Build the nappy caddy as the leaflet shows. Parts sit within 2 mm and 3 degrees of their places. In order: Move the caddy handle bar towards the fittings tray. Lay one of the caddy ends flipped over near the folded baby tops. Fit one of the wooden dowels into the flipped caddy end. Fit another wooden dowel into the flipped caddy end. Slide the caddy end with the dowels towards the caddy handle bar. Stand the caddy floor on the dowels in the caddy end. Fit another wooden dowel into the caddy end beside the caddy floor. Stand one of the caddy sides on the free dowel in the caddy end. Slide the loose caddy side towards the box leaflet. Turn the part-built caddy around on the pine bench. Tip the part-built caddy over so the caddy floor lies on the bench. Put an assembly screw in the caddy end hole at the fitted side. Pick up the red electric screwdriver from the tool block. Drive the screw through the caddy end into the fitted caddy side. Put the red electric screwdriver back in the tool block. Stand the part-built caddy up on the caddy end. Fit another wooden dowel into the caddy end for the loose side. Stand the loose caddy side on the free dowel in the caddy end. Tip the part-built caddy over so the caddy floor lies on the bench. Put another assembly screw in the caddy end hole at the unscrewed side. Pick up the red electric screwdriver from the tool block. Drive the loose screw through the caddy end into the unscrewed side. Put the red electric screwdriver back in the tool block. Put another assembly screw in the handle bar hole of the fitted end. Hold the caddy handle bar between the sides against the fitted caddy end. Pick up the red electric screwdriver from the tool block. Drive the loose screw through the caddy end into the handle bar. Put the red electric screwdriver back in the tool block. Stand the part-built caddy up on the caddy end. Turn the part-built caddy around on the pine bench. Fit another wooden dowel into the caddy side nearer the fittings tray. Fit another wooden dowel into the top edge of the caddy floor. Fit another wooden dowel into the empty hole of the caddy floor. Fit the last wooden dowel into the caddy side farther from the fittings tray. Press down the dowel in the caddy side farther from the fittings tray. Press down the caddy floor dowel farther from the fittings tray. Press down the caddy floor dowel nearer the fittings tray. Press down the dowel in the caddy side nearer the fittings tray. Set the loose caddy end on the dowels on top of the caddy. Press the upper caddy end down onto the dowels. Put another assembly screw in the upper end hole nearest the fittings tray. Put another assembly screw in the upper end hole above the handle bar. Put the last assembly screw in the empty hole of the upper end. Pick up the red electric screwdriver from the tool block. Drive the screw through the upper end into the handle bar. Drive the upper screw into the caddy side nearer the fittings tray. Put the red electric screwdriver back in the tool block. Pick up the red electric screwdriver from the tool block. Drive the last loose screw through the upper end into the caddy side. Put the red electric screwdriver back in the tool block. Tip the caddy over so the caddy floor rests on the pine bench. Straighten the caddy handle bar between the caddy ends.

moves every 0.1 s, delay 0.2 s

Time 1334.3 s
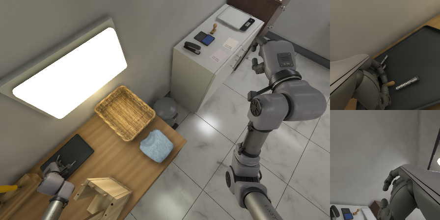C566 R571590336505568573492427568008t515530608i522562610m505543574r489540566l473538559e564643241 L351724256500600500585500447000t515463607i521446609m505456571r489460563l473462557e392635175 E500566

Li500503499m500500497l500500498
Lm500500497r500500497l500500498
L500500500m500500497r500499497l500500498
L500497500
L501493500i500504498m500499498l500499498
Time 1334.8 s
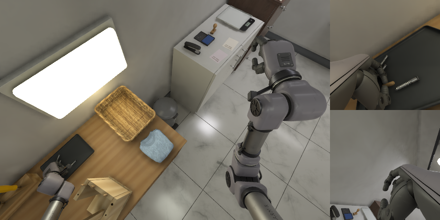C566 R571590336505568573492427568008t515530608i522562610m505543574r489540566l473538559e564643241 L351724256499600500585500447000t515463608i521446609m505456567r489460559l473462554e392635175 E500566

L500490500t501496499m500499498r500499499
L499488500
L499482500
L500478500
L500483500
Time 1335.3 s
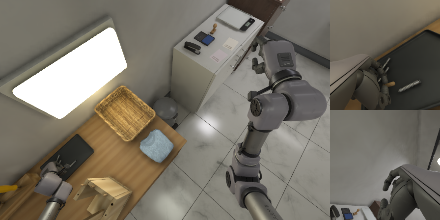C566 R571590336505568573492427568008t515530608i522562610m505543574r489540566l473538559e564643241 L351719256499600500585500447000t515462608i521446610m505455564r488458557l473461552e388631173 E500566

hold
hold
hold
L502487512504504499500
L506474524507509498500
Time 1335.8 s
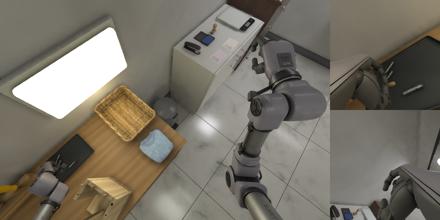C566 R571590336505568573492427568008t515530608i522562610m505543574r489540566l473538559e564643241 L351715256499600500585500447000t515462608i521446610m505455564r488458557l473461552e385627172 E500566

L512463534510513498500
L520459538511515497500
L528458538510516495500
L533458537510517494500
L537460534509517494500
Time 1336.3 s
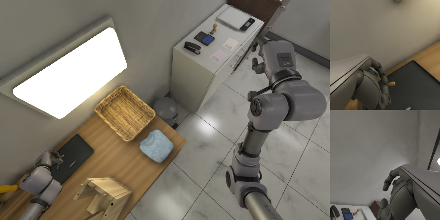C566 R571590336505568573492427568008t515530608i522562610m505543574r489540566l473538559e564643241 L360697273506599515571506430000t515462608i521446610m505455564r488458557l473461552e374616174 E500566

L541461531508517494500
L542463527507516494500
L543463525507516494500
L543463522506516494500
L544463520506516495500
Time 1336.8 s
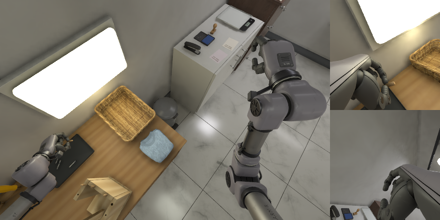C566 R571590336505568573492427568008t515530608i522562610m505543574r489540566l473538559e564643241 L381677288522594524549511413000t515462608i521446610m505455564r488458557l473461552e364605181 E500566

L543462518507515496500
L543460517507515497500
L539460516507514498500
L535460515508514499500
L531463513508512500500
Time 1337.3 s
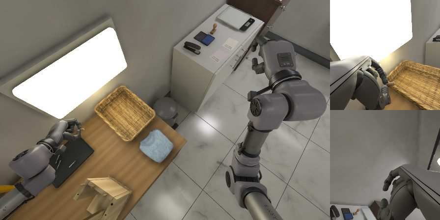C566 R571590336505568574492427568008t515530608i522562610m505543574r489540566l473538559e564643241 L403656297535590527525518405000t515462608i521446610m505455564r488458557l473461552e359597189 E500566

L524467511507510501500e493485516
L520469511507508502500e495489513
L516470511508507502500e497495510
L513473510507506503500e499500506
L510475509507505503500
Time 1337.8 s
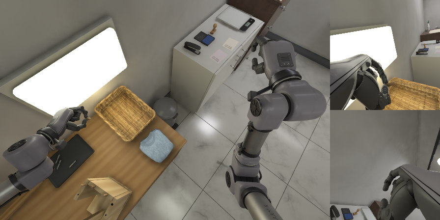C566 R571590336505568573492427568008t515530608i522562610m505543574r489540566l473538559e564643241 L416639303538587532508531405000t515463608i521446610m505455564r488458557l473461552e356591197 E500566

L508476509507504503500
L507476508507504504500
L506477508507504504500
L505478508507503504500
L504479508506503504500
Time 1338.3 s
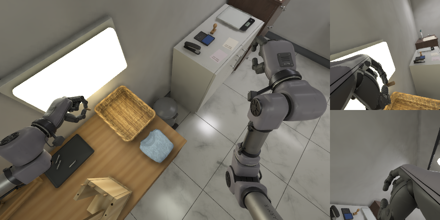C566 R571590336505568574492427568008t515530608i522562610m505543574r489540566l473538559e564643241 L420626308535585540498543410000t515463608i521446610m505455564r488458557l473461552e356590200 E500566

L503479508506503504500
L503479508507502505500e497486509
L502480507507502505500e496485510
L501481508506502505500e497484509
L501480508506502504500
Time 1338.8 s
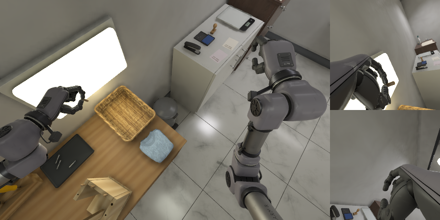C566 R571590336505568574492427568008t515530608i522562610m505543574r489540566l473538559e564643241 L422615312530583548490552415000t515463608i521446610m505455564r488458557l473461552e354585204 E500566

L502481507506501504500
L502480507506501505500
L500481508506501505500
L500481508506501505500
L501482507506501505500
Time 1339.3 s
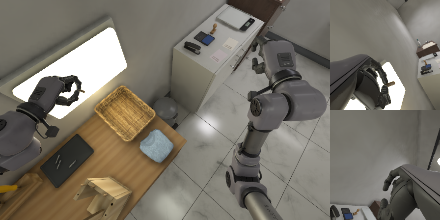C566 R571590336505568574492427568008t515530608i522562610m505543574r489540566l473538559e564643241 L422605317525579555483560422000t515463608i521446610m505455564r488458557l473461552e353577209 E500566

L501482507506501505500
L501481507506501505500
L501481508506501505500
L501481508505501505500
L501479508506501505500
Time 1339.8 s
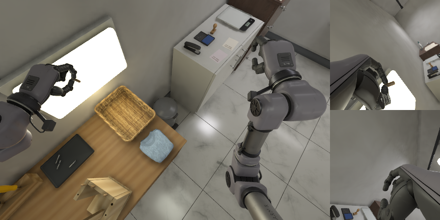C566 R571590336505568573492427568008t515530608i522562610m505543574r489540566l473538559e564643241 L423596321519575563477566429000t515463608i521446610m505455564r488458557l473461552e353567213 E500566

L502476508506501505500
L503475510507501506500
L504471512508501507500
L506466513508501508500
L508460515508501508500
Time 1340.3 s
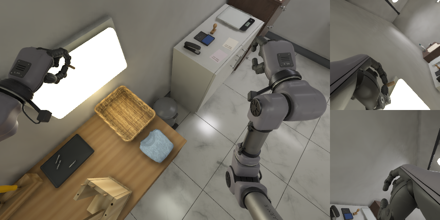C566 R571590336505568574492427568008t515530608i522562610m505543574r489540566l473538559e564643241 L424583326512569571468571437000t515463608i521446610m505455564r488458557l473461552e356550218 E500566

L509458517508500507500
L508461518506496503500
L506469518502492499500
L500484515498488493500
L493498512496485489500
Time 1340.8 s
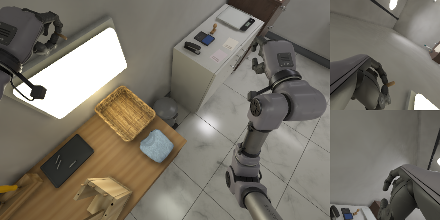C566 R571590336506568574492427568008t515530608i522562610m505543574r489540566l473538559e564643241 L428563335504562578465574443000t515463608i521446610m505455564r488458557l473461552e370521225 E500566

L489508507495485488500
L490509503496488491500
L494506501
L498503500499498499500
L500501500500499500500
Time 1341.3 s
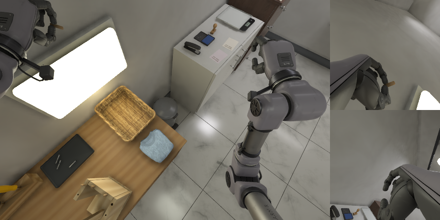C566 R571590336505568573492427568008t515530608i522562610m505543574r489540566l473538559e564643241 L424565338498567574489574433000t515463608i521446610m505455564r488458557l473461552e376515229 E500566

hold
L500500500
hold
hold
L500499500
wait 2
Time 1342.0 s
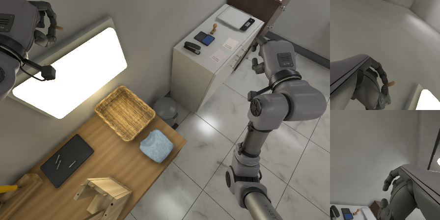C566 R571590336505568573492427568008t515530608i522562610m505543574r489540566l473538559e564643241 L424565338497567574490574433000t515463608i521446610m505455564r488458557l473461552e376515229 E500566

hold
B498499500
B494495502
L500500500 B487488504
B480481506
B473475508
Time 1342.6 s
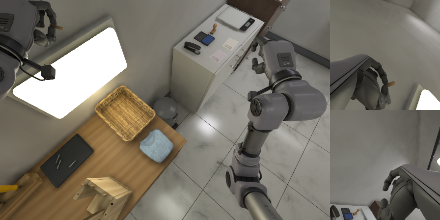C566 R571590336505568574492427568008t515530608i522562610m505543574r489540566l473538559e565643240 L423565338497567574490574433000t515463608i521446610m505455564r488458557l473461552e377515228 E500566

B467470509
B461465511
R501500499 B456460513
B452457514
B449454515
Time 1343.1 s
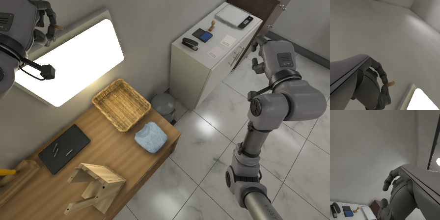C566 R571590336506568573492427568008t515530608i522562610m505543574r489540566l473538559e566643239 L423565338497567574490574433000t515463608i521446610m505455564r488458557l473461552e378515226 E500566

B447452515
B446450516
B446450516
B446450516
B448452515
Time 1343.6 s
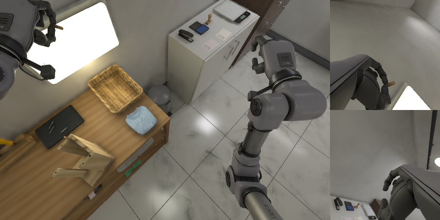C566 R571590336506568573492427568008t515530608i522562610m505543574r489540566l473538559e566643238 L423565338497567574490574433000t515463608i521446610m505455564r488458557l473461552e378515225 E500566

B449454515
B452457514
B458462512
B462465511
B468470509
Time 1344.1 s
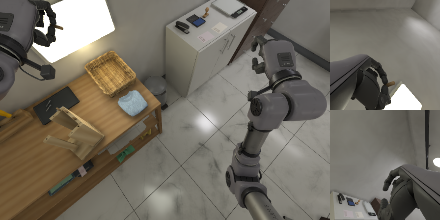C566 R571590336505568573492427568008t515530608i522562610m505543574r489540566l473538559e566643239 L423565338497567574490574433000t515463608i521446610m505455564r488458557l473461552e378515226 E500566

B473476508
B480482506
B487489504
Lt500497498l500499500 B494495501
hold
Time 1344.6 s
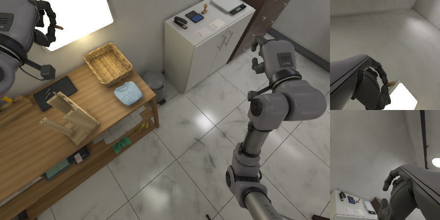C566 R571590336505568573492427568008t515530608i522562610m505543574r489540566l473538559e564643241 L423565338497567574490574433000t515463608i521446610m505455564r488458557l473461552e376515229 E500566

hold
hold
hold
L495508496499502502500
L490516491499504504500
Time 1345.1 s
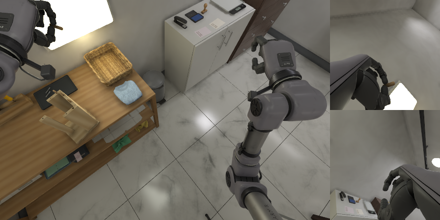C566 R571590336505568573492427568008t515530608i522562610m505543574r489540566l473538559e564643241 L423565338497567574490574433000t515463608i521446610m505455564r488458557l472461552e376515229 E500566

L485523488500506506500
L484523487501506507500
L483521488502505507500
L485517490503503507500
L486514493504502506500
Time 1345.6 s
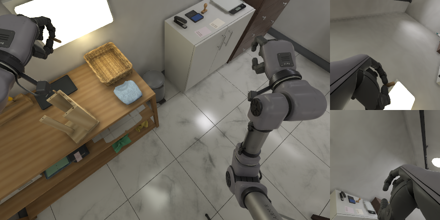C566 R571590336505568573492427568008t515530608i522562610m505543574r489540566l473538559e564643241 L417573333497566575478573435000t515463608i521446610m505455564r488458557l472461552e361537222 E500566

L488511495504501505500
L488508496504500505500
L490507496504500505500
L490507497503499504500
L490506497503498504500
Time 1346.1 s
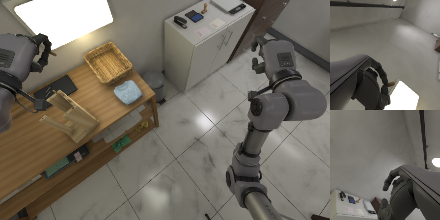C566 R571590336505568573492427568008t515530608i522562610m505543574r489540566l473538559e564643241 L410579330492560579469574440000t515463608i521446610m505455564r488458557l472461552e354557216 E500566

L488506497504498504500
L489506497504498504500
L489506498504497504500
L488506498504497504500
L488507498504497504500
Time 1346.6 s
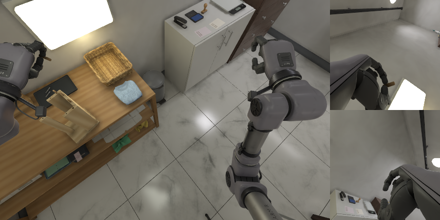C566 R571590336505568573492427568008t515530608i522562610m505543574r489540566l473538559e564643241 L405582329486554583466576444000t515463608i521446610m505455564r488458557l472461552e353572211 E500566

L489507498504496504500
L488506499504495505500
L487506499503495505500
L487507498503495504500
L487508498503494504500
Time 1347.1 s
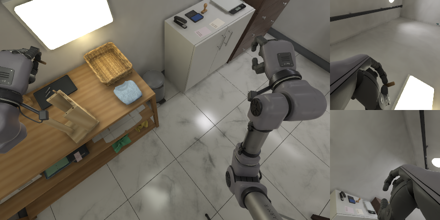C566 R571590336505568573492427568008t515530608i522562610m505543574r489540566l473538559e564643241 L398585329476547585464577447000t515463608i521446610m505455564r488458557l472461552e355586207 E500566

L487508498503494504500e510533495
L487508499503494504500e513537495
L488509499502494504500e515538496
L488509499502493504500
L487510498501492504500
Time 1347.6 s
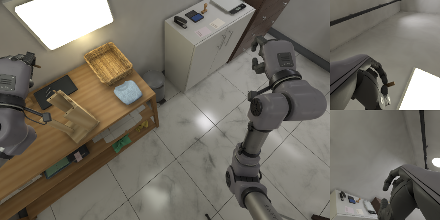C566 R571590336505568573492427568008t515530608i522562610m505543574r489540566l473538559e564643241 L391589328464540584464577448000t515463608i521446610m505455564r488458557l472461552e360603205 E500566

L487510498501492503500
L487510499501492504500
L488511499500492504500
L489512498500492503500
L489513498499491503500
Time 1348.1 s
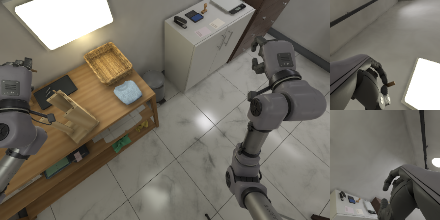C566 R571591336505568573492427568008t515530608i522562610m505543574r489540566l473538559e564643241 L384594327451536579466576444000t515463608i521446610m505455564r488458557l472461552e368617204 E500566

L489514499498491503500
L490516499498490503500
L488520498497488503500
L487526497495486504500
L489534498491484504500
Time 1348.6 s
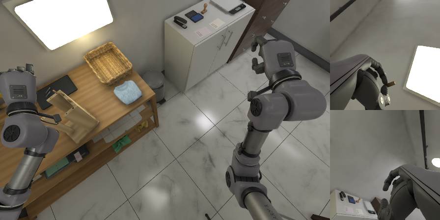C566 R571590336506568573492427568008t515530608i522562610m505543574r489540566l473538559e564643241 L378601326436534569471572437000t515463608i521446610m505455564r488458557l472461552e380631205 E500566

L491542498487481503500
L499548499483481501500
L507551499480483500500
L516548500478486499500
L521544501478489498500
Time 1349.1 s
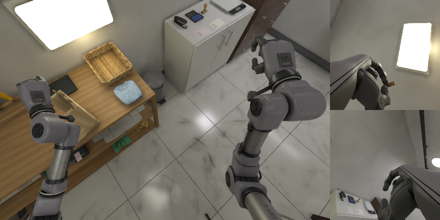C566 R571590336506568573492427568008t515530608i522562610m505543574r489540566l473538559e564643241 L373622324418542539490556418000t515463608i521446610m505455564r488458557l472461552e407648213 E500566

L522534503482493497500
L519524502486496498500
L510511501493498499500
L504504500497499499500
hold
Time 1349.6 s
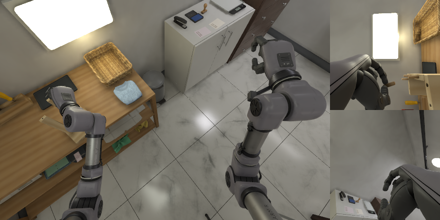C566 R571590336506568574492427568008t515530608i522562610m505543574r489540566l473538559e564643241 L383640323415552512503528404000t515463608i521446610m505455564r488458557l472461552e429652221 E500566

Lt502497499i500505497
hold
L499503500501500504500
L499505500501500510500
L499508500501500514500
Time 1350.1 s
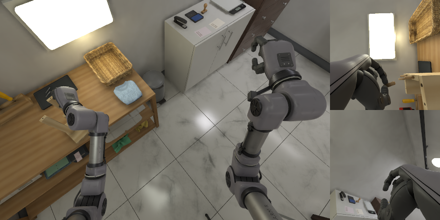C566 R571590336505568573492427568008t515530608i522562610m505543574r489540566l473538559e564643241 L383640323415552511504527404000t515463608i521446610m505455564r488458557l472461552e429652221 E500566

L499510500501500516500
L499511500501501518500
L499511500501501518500
L500514500501501516500
L500517500501500513500
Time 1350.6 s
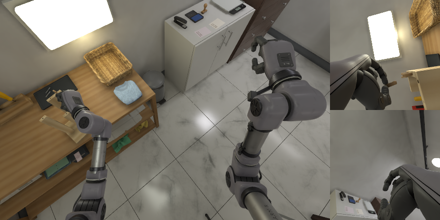C566 R571590336505568573492427568008t515530608i522562610m505543574r489540566l473538559e564643241 L382644324405527512496529404000t516463608i521447609m505455564r488458557l472461552e428652215 E500566

L500518499501500508500
L500518499
L501511499
L501505500
hold
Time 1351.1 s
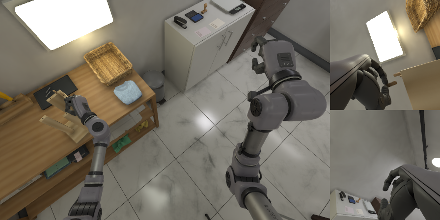C566 R571590336505568573492427568008t515530608i522562610m505543574r489540566l473538559e564643241 L382651323402512513491530405000t516463608i521447609m505455564r488458557l472461552e426652214 E500566

hold
L500503500497501500500
L500506500496501500500
L500506500497501501500
L500504500
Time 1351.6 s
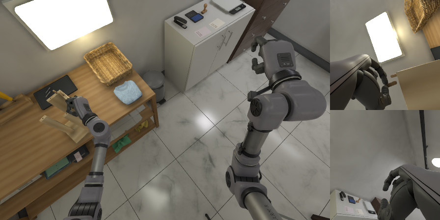C566 R571590336505568573492427568008t515530608i522562610m505543574r489540566l473538559e564643241 L383653323402512513490527404000t516463608i521447609m505455564r488458557l472461552e426652213 E500566

L499502501499500500500
L498501501
hold
L498501501
hold
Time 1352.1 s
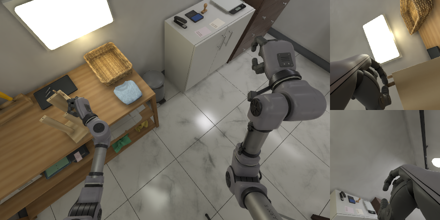C566 R571590336505568573492427568008t515530608i522562610m505543574r489540566l473538559e564643241 L382654324402512513490525404000t516464608i521447609m505455564r488458557l472461552e426652213 E500566

L497501501
L498501500
L499501500
hold
L499501499
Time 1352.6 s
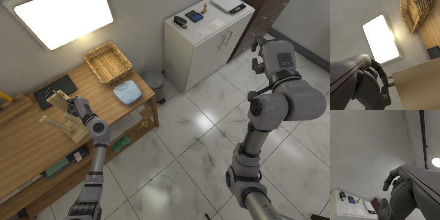C566 R571590336505568573492427568008t515530608i522562610m505543574r489540566l473538559e564643241 L382654324402512513490525404000t515464608i521447609m505455564r488458557l472461552e426652214 E500566

Lt501496499i500503499
hold
L499501500
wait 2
L499498500
L500495499
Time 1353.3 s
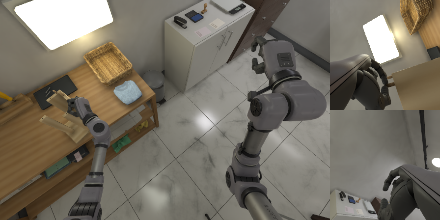C566 R571590336505568573492427568008t515530608i522562610m505543574r489540566l473538559e564643241 L382655324402512513490525404000t515463608i521447609m505455564r488458557l472461552e426652214 E500566

L500493499
L500493500
L500496500t501495498i500504497
hold
hold
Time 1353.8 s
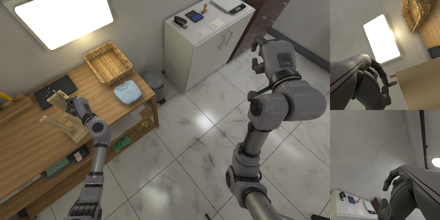C566 R571590336505568573492427568008t515530608i522562610m505543574r489540566l473538559e564643241 L383652323402512513490525404000t516463608i521447610m505455564r488458557l472461552e426652213 E500566

hold
L502503499502500500500
L503506498503499500500
L503506498
L501504500
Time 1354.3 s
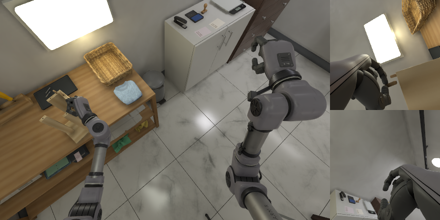C566 R571590336505568573492427568008t515530608i522562610m505543574r489540566l473538559e564643241 L383653323402512513490527404000t515463608i521447609m505455564r488458557l472461552e426653213 E500566

L499502501
L498502501
hold
L499502500
L499502500
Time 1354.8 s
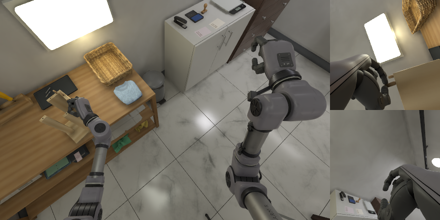C566 R571590336505568573492427568008t515530608i522562610m505543574r489540566l473538559e564643241 L383654323402512513491528404000t515463608i521447609m505455564r488458557l472461552e426652213 E500566

L498502501
L499502500
L501502499
hold
L502502499
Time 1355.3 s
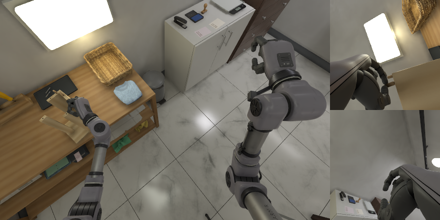C566 R571590336505568573492427568008t515530608i522562610m505543574r489540566l473538559e564643241 L382654323402512513491528404000t515463608i521446609m505455564r488458557l472461552e426652214 E500566

hold
hold
hold
hold
L499498500
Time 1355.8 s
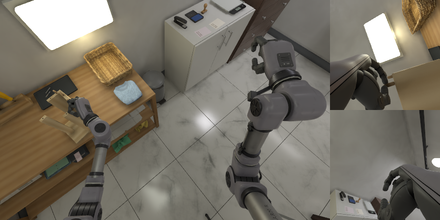C566 R571590336505568573492427568008t515530608i522562610m505543574r489540566l473538559e564643241 L383654323402512513491528404000t515463608i521446610m505455564r488458557l472461552e426652213 E500566

L498494501
L498492501
L498493501
hold
hold
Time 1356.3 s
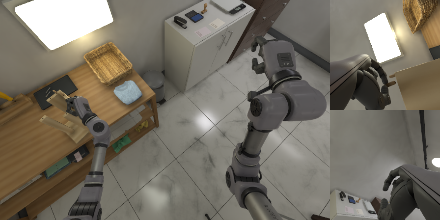C566 R571590336505568573492427568008t515530608i522562610m505543574r489540566l473538559e564643241 L382652324402512513491528404000t515463608i521446610m505455564r488458557l472461552e426652214 E500566

hold
L501503500499500500500
L502507499497500500500
L502507499
L501505500
L499502501
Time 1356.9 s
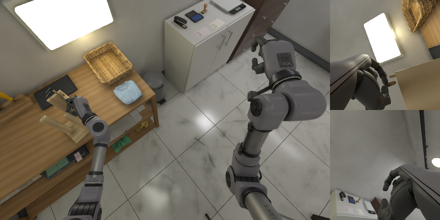C566 R571590336505568573492427568008t515530608i522562610m505543574r489540566l473538559e564643241 L382654323402512513491525404000t515463608i521446610m505455564r488458557l472461552e426652214 E500566

L498501501
hold
L498501501
hold
L499501501
